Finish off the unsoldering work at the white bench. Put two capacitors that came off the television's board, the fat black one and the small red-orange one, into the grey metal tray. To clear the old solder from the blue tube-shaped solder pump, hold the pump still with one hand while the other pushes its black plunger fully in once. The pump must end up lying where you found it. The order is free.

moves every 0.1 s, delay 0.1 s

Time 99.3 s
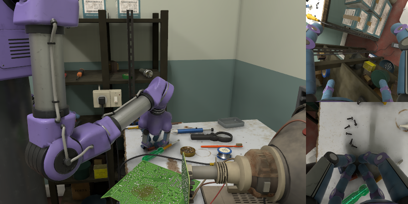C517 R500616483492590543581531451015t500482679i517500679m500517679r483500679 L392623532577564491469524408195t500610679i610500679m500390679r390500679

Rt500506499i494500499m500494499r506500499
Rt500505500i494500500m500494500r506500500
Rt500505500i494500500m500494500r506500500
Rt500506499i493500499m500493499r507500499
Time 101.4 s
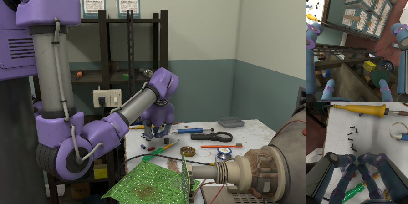C517 R501606486485587546585535461021t500478679i520500679m500519679r480501679 L392623532577564491469525408195t500610679i610500679m500390679r390500679

R522493510497475496500m500505500r495500500
R519495508492477493500r499500500
R515497505489481492500
R510497504490487493500
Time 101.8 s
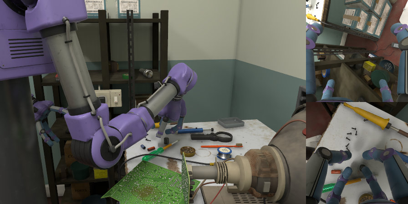C517 R509604490474589537595531492043t500468679i531500679m500531679r468501679 L392623532576564492469525408195t500610679i610500679m500390679r390500679

R506498503493493495500t500501500i499500500r501499500
R503499502
R501500501499499499500
hold
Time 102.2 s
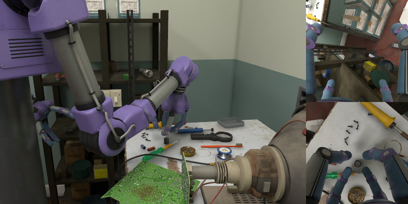C517 R513603491476594525597524502042t500469679i531500679m500531679r469500679 L392623532577564492469525408195t500610679i610500679m500390679r390500679

hold
R501503499497500498500t500505500i495500500m500495500r505500500
R503507498495500495500
R504515497493500492500t500505500i495500500m500495500r505500500
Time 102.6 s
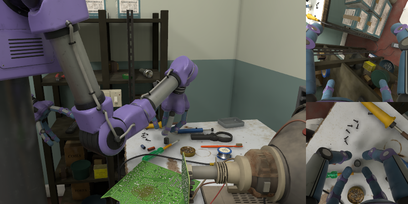C517 R513604490478595522597522502038t500472679i529500679m500529679r471500679 L392623532576564492469525408195t500610679i610500679m500390679r390500679

R504521495492500492500i496500499m500497499r503500499
R503522496494500495500t500505498i492500497m500493497r508500497
R501519498t500501500i499500500m500499500r501500500
R500512500m500500501
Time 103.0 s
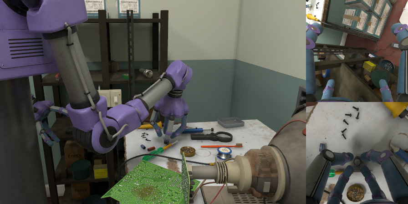C517 R515612488486598514599514501027t500477678i522500678m500523677r477500678 L392623532576564491469524408195t500610679i610500679m500390679r390500679

R499506500t500498501
R500502500
hold
hold
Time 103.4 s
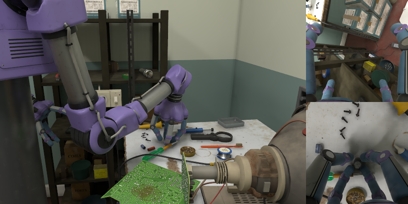C517 R515615488486598514599514500030t500475679i524500679m500525679r476500679 L392623532577564492469524408195t500610679i610500679m500390679r390500679

Ri499500500m500499500r501500500
Rt500504499i495500498m500494498r505500498
Rt500501500i499500500m500499500r501500500
Rt500503499i496500498m500496498r504500498
Rt500503501i497500501m500497501r503500501
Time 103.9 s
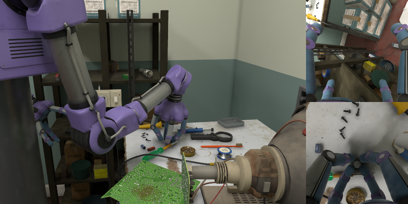C517 R515615488486598514599514500025t500478678i522500678m500522678r478500678 L392623532577564491469524408195t500610679i610500679m500390679r390500679

Rt500504501
Rt500504501i497500501m500497501r503500501
Rt500500499i495500500m500501500r499500500
R500501500t500503498i495500498m500495498r504500498
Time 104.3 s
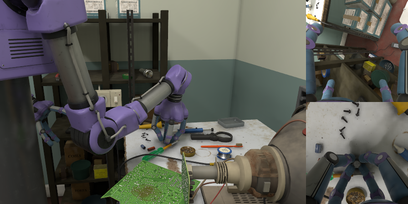C517 R515615488486598514599514500020t500480680i519500679m500520680r480500679 L392623532577564491469524408195t500610679i610500679m500390679r390500679

Rt500506496i492500495m500491495r509500495
R500500500m500490495
R500498500m500492496
R500494500m500492496
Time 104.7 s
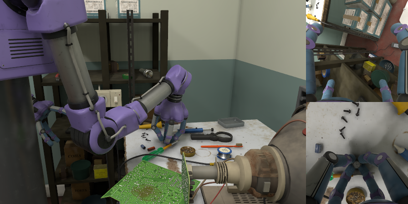C517 R515615488486598514599514500018t500481678i518500678m500519679r481500678 L392623532577564491469524408195t500610679i610500679m500390679r390500679

R500489500
R500486500m500491496
R500487500i492500496r509500495
R501489500t500506497m500491495
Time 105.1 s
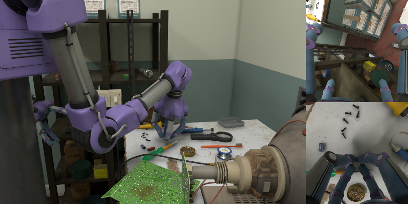C517 R515610488486598514599514500018t500481678i518500678m500519679r481500678 L392623532577564491469524408195t500610679i610500679m500390679r390500679

R501494500
Rm499490495r510500495
hold
R500500500i491500495
hold
